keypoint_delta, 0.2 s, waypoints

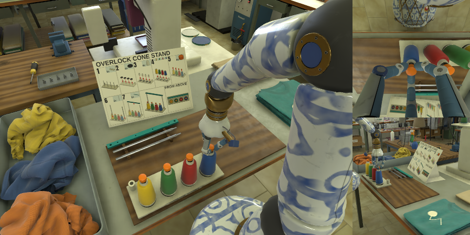R 109 565 438, 0 100 0, -100 0 5, 16, tips 0 -16 145, 14 7 144, -14 8 145. Base. Camera 732, -1 70 72, 100 1 0

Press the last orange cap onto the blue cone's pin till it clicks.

R500495499485500503515500501t500515493i481489489m520489488 B501500500
